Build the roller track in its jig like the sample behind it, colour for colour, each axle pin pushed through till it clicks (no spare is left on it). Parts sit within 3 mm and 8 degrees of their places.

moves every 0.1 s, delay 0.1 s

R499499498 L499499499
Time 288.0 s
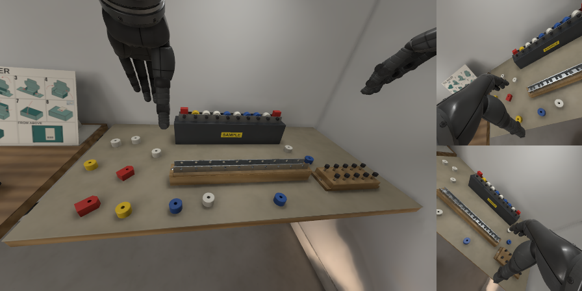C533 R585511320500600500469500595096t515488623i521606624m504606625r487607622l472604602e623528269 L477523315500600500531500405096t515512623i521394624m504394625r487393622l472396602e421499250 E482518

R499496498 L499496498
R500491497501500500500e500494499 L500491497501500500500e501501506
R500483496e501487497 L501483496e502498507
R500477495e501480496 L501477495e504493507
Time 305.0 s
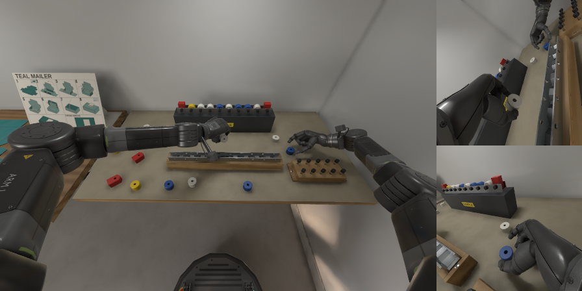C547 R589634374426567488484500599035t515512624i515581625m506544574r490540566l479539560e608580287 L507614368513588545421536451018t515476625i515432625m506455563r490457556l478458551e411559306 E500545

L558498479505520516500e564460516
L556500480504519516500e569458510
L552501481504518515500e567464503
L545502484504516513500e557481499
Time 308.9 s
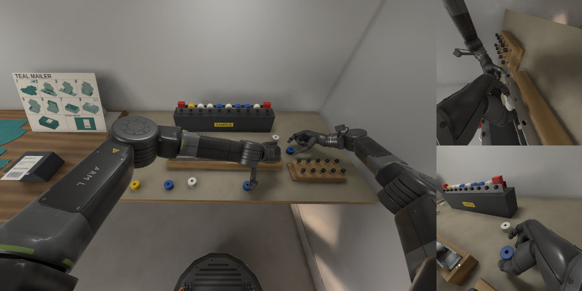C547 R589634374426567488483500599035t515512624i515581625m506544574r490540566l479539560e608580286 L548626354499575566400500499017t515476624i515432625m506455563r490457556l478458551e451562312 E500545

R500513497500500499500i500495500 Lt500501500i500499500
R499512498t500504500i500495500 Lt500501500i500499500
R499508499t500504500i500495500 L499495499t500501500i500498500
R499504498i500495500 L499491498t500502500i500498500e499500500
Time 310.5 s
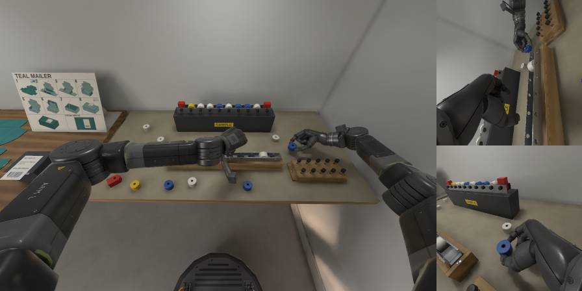C547 R589632373432572488477495597017t515524624i516568625m506544569r490540561l479540555e610579284 L513613356500583555419532451032t515486625i515420626m506457574r490460566l478461560e417574305 E500545

R478469492517483487500m500500497r500501497l500501498 L440499503494477484500e459513473
R471470490519481485500 L441499503494478484500e462511472
R465472487519480483500m500500497r500501498l500501498e515483488 L440501503494477484500e464510470
R463476486519480483500e513484491 L440501503495477483500e466507469
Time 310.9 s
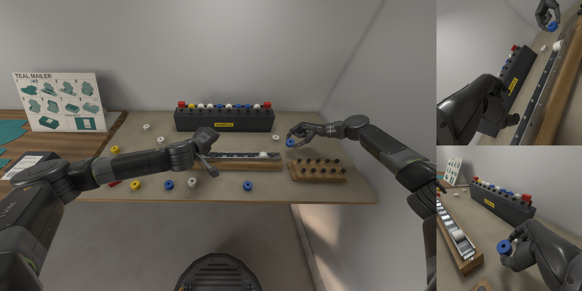C547 R580621371449586492453481586017t515524624i516568625m506544565r490541558l478541552e617574279 L490613357503588548447542426032t515486625i515420626m506457574r490460566l478461560e400580294 E500545

R461479485520480483500m500501498r499501499 L439502503495477483500
R459483484520480484500 L440503503494478483500
R459486484520480484500 L441503503494478484500
R458489484520479483500r500501499 L440504503494477484500e475495471
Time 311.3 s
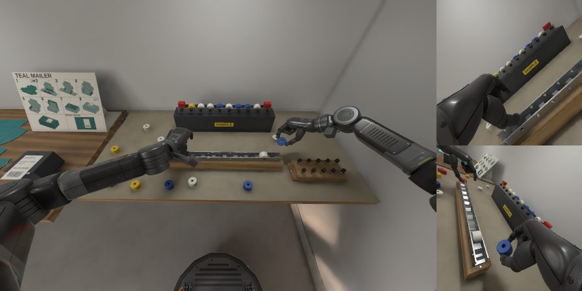C547 R566614365471596506427474563017t515524624i516568625m506545563r490542557l478542551e622569276 L466614358510590543483544412032t515486625i515420626m506457574r490460566l478461560e387582281 E500545

R458492483519479483500 L441506503494477484500e477493472
R457494483519479483500 L440506503494477483500e479491473
R458498483519480484500 L440508502494477483500e481492474
R460502483519481485500 L441509502494478483500e483491476
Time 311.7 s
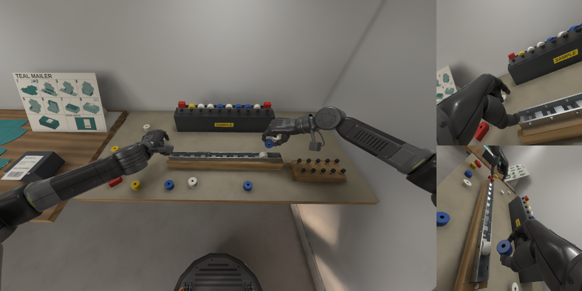C547 R551612360490596526407481533017t515524624i516568625m506545563r490543556l478542551e622567277 L443617360518590540521536409032t515486625i515420626m506457574r490460566l478461560e378580270 E500545

R465507485517482486500 L441511502494477483500e485491477
R472510487515484487500 L443512502494478484500e488491480
R481512491512488490500 L446515502494478485500e491493484
R490513494509491493500 L451517502495480486500
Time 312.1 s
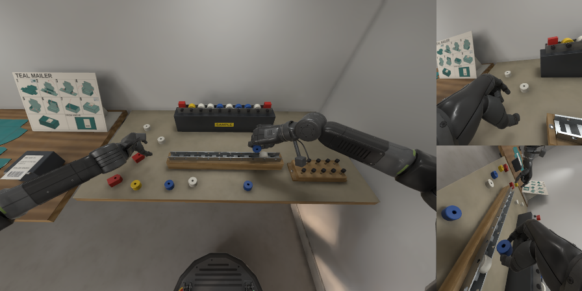C547 R538614356499589546400495507017t515524624i516568625m506545563r490543556l478542551e619567281 L421622361526588539554520418032t515486625i515420626m506457574r490460566l478461560e372577261 E500545

R496509497505495496500 L460519501496482487500
L468519501496485489500
L481519500497489492500
L490516500498492494500
